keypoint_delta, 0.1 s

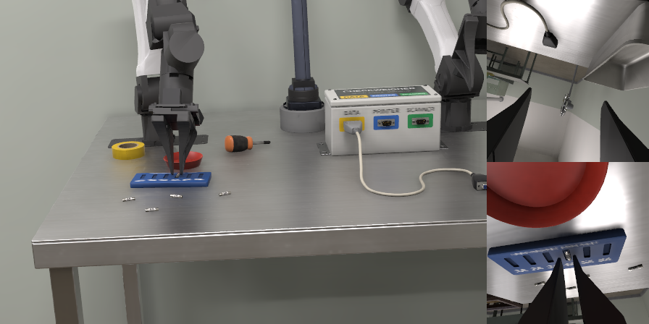R -131 403 1321, -6 87 -49, 100 3 -6, 13. L 416 295 1370, -5 58 -81, 100 9 0, 75. Camera 427, -1 29 96, 100 4 0

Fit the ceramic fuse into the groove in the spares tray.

R501488499484498496520498494 L500500500
